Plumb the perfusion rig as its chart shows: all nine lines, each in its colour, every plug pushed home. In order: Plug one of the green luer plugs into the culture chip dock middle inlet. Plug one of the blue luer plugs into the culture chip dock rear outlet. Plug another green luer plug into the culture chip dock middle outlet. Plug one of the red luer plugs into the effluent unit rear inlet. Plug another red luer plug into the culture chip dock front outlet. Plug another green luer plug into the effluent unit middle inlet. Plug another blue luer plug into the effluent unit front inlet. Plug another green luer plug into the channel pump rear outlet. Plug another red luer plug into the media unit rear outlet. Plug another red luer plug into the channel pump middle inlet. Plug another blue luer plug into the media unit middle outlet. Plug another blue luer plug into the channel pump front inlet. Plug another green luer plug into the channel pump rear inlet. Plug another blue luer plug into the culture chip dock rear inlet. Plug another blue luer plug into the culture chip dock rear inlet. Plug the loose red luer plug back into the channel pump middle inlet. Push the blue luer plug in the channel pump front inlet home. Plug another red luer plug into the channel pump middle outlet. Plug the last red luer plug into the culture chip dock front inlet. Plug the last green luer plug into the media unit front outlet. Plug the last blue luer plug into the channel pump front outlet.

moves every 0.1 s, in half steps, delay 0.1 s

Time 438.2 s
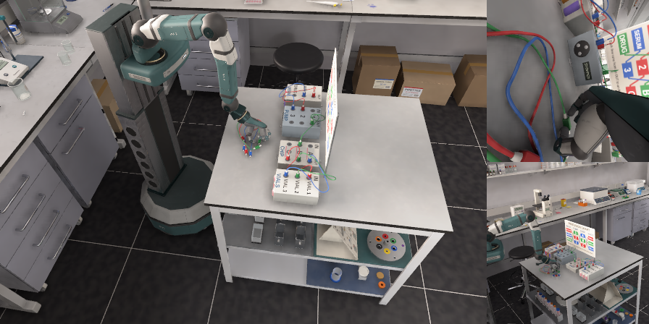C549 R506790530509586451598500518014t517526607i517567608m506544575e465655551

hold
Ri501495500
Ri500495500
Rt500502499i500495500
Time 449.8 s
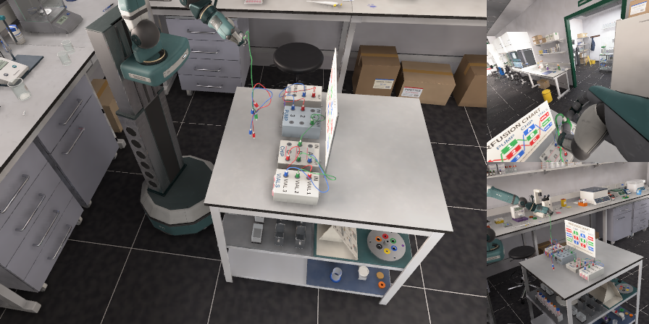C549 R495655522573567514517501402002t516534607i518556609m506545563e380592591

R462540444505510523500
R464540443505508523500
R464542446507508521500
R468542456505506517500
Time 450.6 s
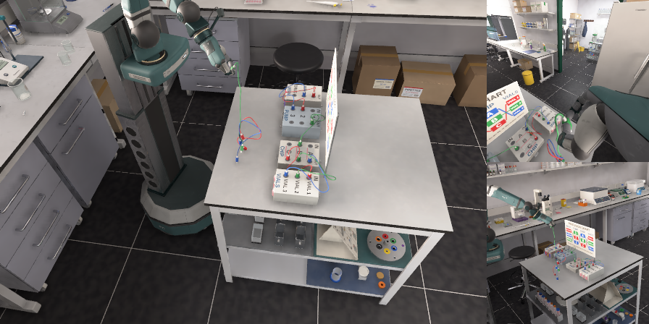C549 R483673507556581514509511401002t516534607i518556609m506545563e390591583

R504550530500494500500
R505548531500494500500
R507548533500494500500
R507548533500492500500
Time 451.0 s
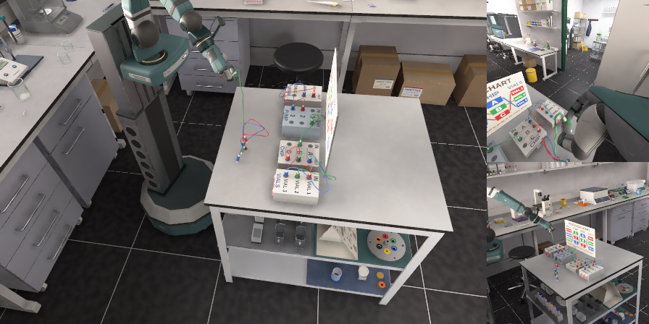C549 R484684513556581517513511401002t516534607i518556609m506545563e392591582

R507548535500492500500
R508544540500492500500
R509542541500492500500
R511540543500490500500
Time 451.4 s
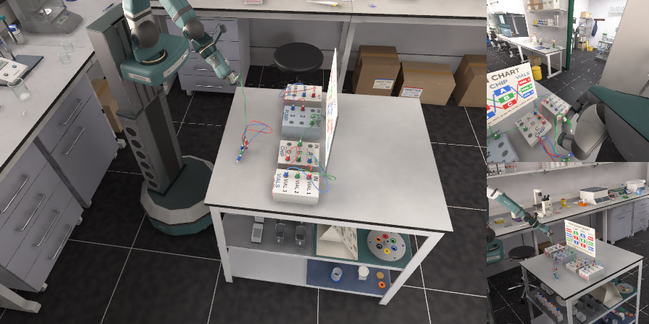C549 R485693521554581520519511402002t516534607i518556609m506545563e396592579

R511540543500490500500
R511540543500490500500
R509542544500490500500
R511540543500490500500
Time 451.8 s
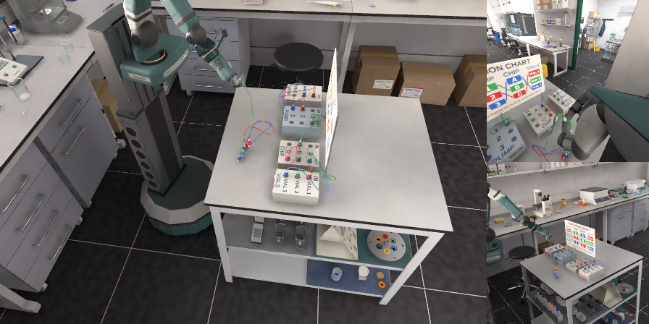C549 R487702529553582524526511404002t516534607i518556609m506545563e400592577

R512542544500490500500
R512540544500490500500
R509540544500490500500t503517490i504483487
R509542544500490500500
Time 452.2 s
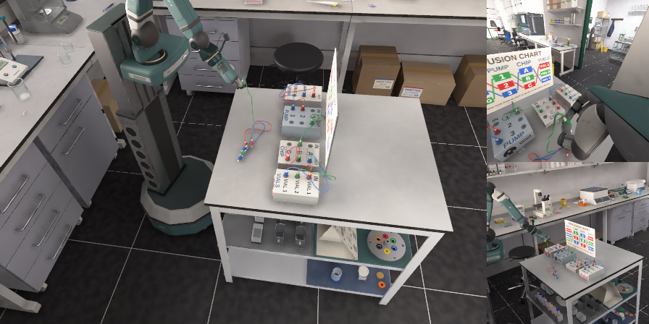C549 R489711538551582528533511406002t516534607i518556609m506545563e406593575

R511542543500490500500
R512540544500488500500
R511540545500488500500
R509540544500488500500
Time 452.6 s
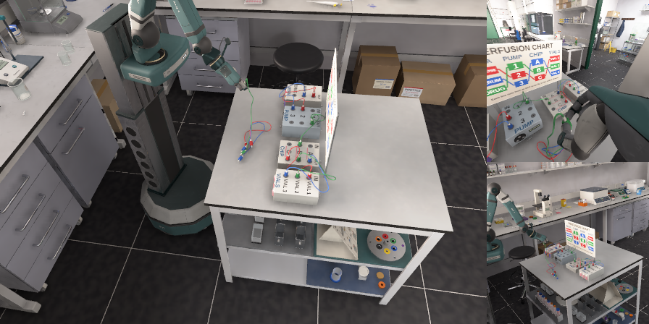C549 R491719547549582531541511409002t516534607i519556608m506545563e414596572

R511540543501490499500
R512540541501490499500
R509536538500490500500
R507526530500492500500
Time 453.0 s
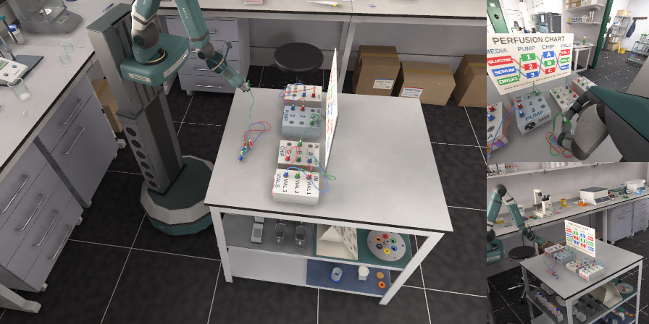C549 R493728555546581535547511413002t516534607i519556608m506545563e424600571

R504518521500494500500
hold
hold
hold
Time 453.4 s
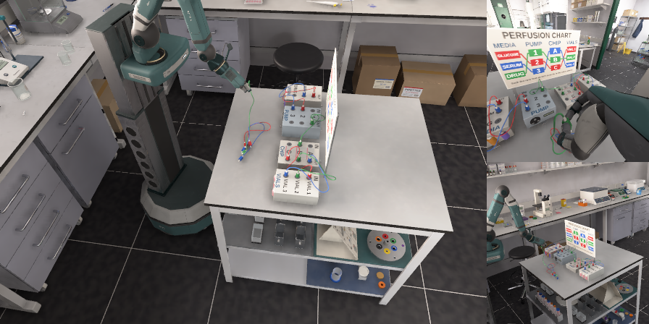C549 R494731559545582537550511414002t516534607i519556608m506545563e429602571

hold
hold
hold
R500500500
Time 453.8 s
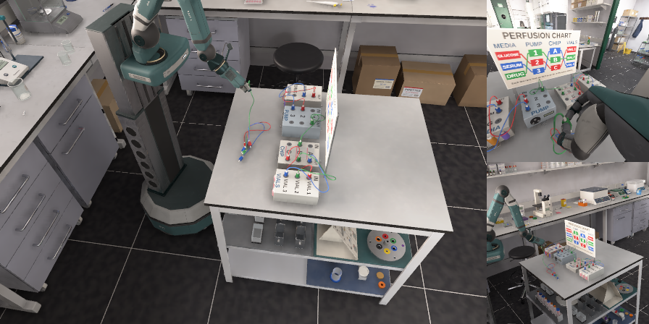C549 R494731559545581537550511414002t516534607i519556608m506545563e429602571

hold
hold
hold
hold
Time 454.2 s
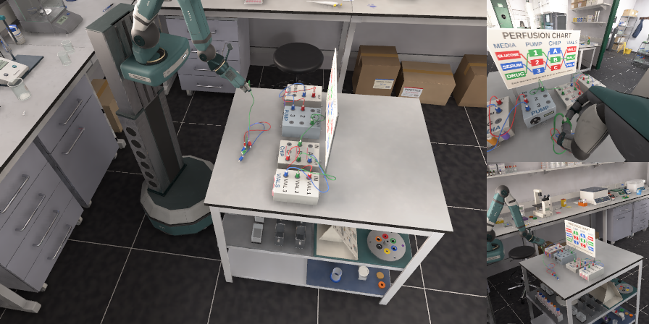C549 R494731559545581537550511414002t516534607i519556608m506545563e429602571

hold
hold
R501502499497498503500
R504506496494494506500
R507512493489486511500
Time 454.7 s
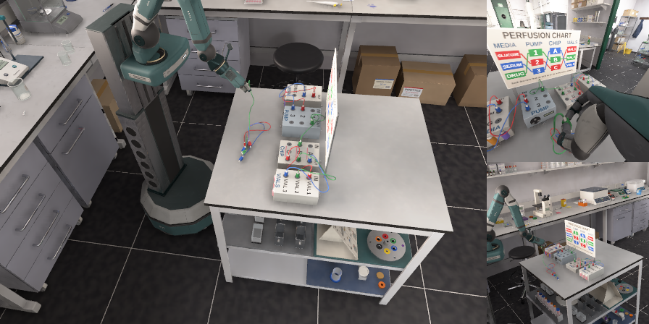C549 R494731559544582537551511415002t516534607i519556608m506545563e430602571

R510516490486480514500
R513516487483476517500
R511518486483476517500
R511518486483474517500
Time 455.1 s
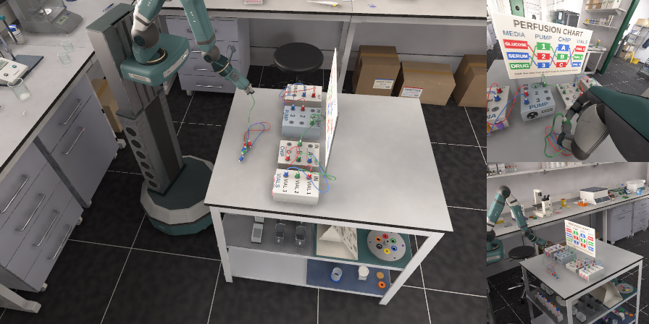C549 R495734557532589533561508421002t516534607i519556608m506545563e431604570

R513518487483474517500
R513520487483472517500
R513520487483472517500
R513518487486472517500
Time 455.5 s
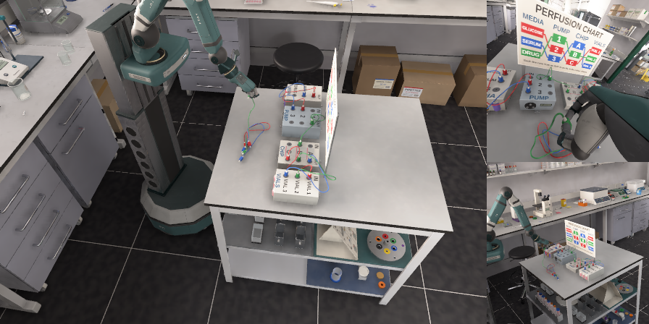C549 R497739554512596525575507435002t516534607i519556608m506545563e436607568

R511518486486472517500
R511520486486472517500
R511520489487472515500
R511518489487472513500
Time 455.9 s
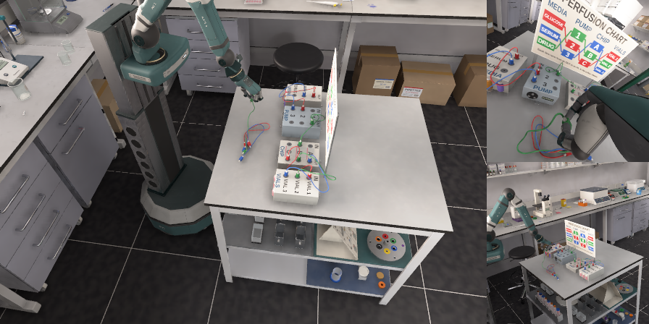C549 R499743551498599517585510448002t516534607i519556608m506545563e438609567

R510518490487474513500
R509514492491480511500
R506510494496486507500
R503502497497494503500
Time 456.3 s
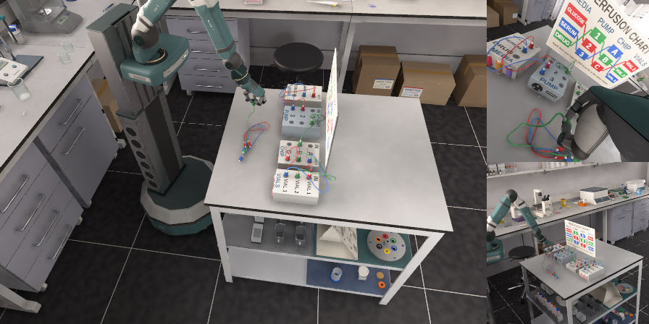C549 R501747549487599507592515464002t516534607i519556608m506545563e442612565

R499500499
hold
hold
hold
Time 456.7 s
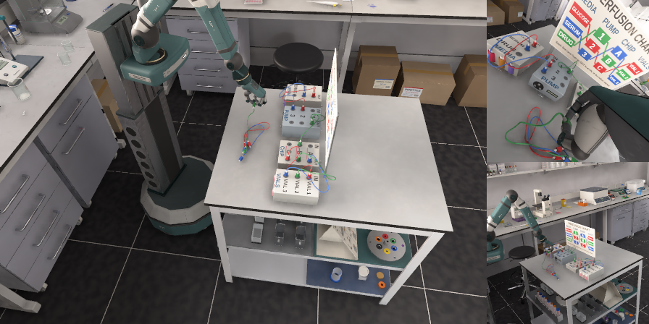C549 R501747548485599506593516466002t516534607i519556608m506545563e443612565

hold
hold
hold
hold
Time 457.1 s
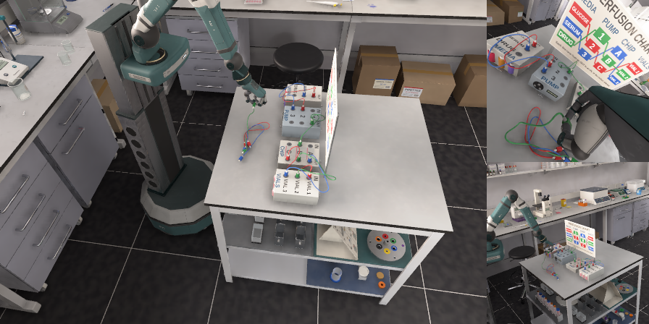C549 R501747548485599506593516466002t516534607i519556608m506545563e443612565

hold
hold
hold
hold
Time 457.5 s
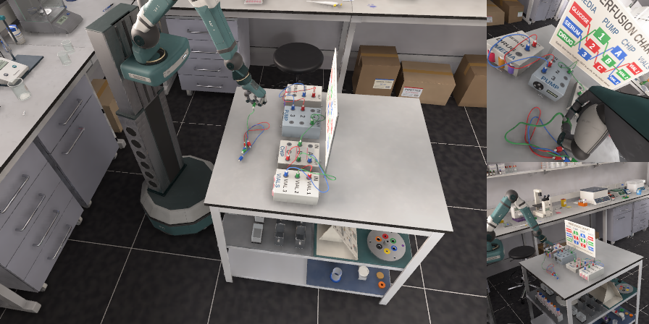C549 R501747548485599506593516466002t516534607i519556608m506545563e443612565

hold
hold
hold
hold
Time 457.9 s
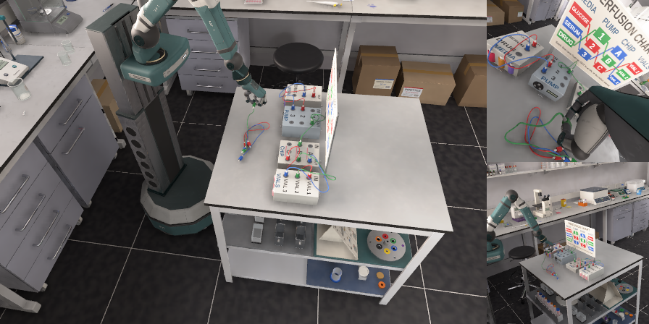C549 R501747548485599506593516466002t516534607i519556608m506545563e443612565

hold
hold
hold
hold
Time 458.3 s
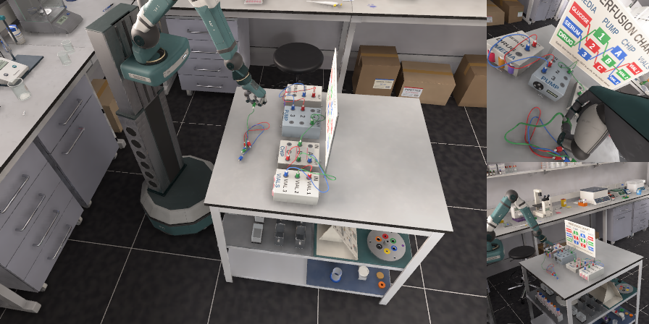C549 R501747548485599506593516466002t516534607i519556608m506545563e443612565

hold
hold
hold
hold
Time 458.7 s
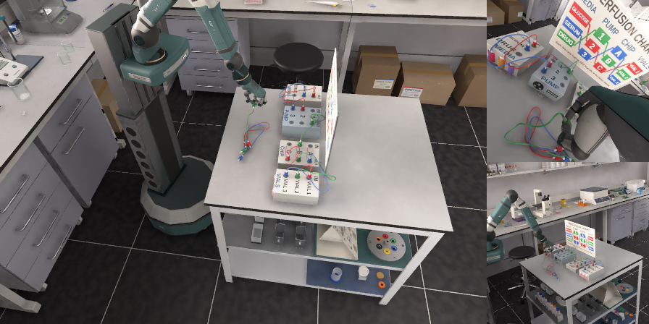C549 R501747548485599506593516466002t516534607i519556608m506545563e443612565

hold
hold
hold
hold
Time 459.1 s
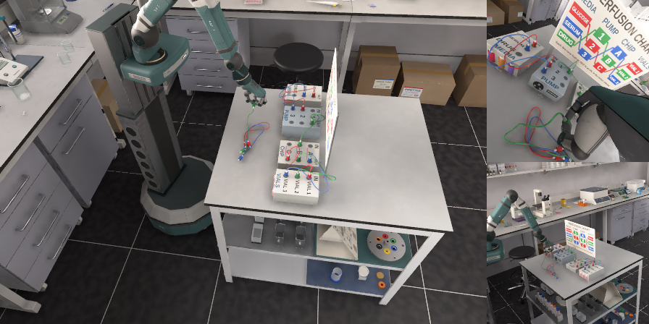C549 R501747548485599506593516466002t516534607i519556608m506545563e443612565

hold
hold
hold
hold
